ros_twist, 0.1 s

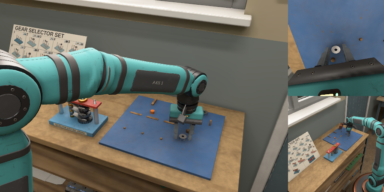R 503 -424 28, 0 0 -100, 3 100 0, 40. Base. Camera -205 -327 619, 85 6 -52, 9 -100 3

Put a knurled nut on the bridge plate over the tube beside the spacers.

twist: {linear: {x: 0.000, y: 0.000, z: 0.000}, angular: {x: 0.00, y: 0.00, z: 0.00}}
gripper: {position: 0.040}
cmd_vel: {linear: {x: 0.000, y: 0.000}, angular: {z: 0.00}}
